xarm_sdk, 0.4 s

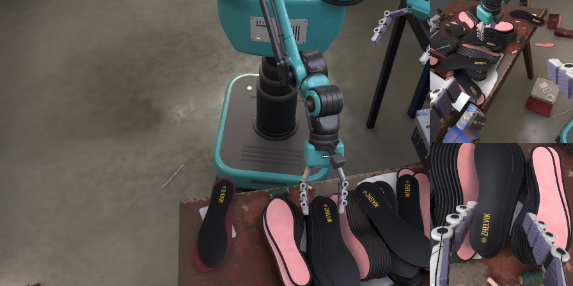R 737 164 108, 57 10 -81, 17 -99 0, 69. L 390 307 283, 74 -45 -50, -56 -82 -10, 116. Camera 1352 79 1219, -56 -15 -81, -16 98 -7
right.set_servo_cartesian([736.5, 163.6, 108.4, 179.8, -35.4, 9.9])
right.set_gripper_position(503)
left.set_servo_cartesian([390.0, 307.1, 283.4, -168.5, -59.5, -44.3])
left.set_gripper_position(850)

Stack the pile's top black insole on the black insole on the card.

right.set_servo_cartesian([785.5, 190.5, 82.0, 180.3, -35.3, 11.6])
left.set_servo_cartesian([390.3, 307.3, 283.2, -168.4, -59.5, -44.5])
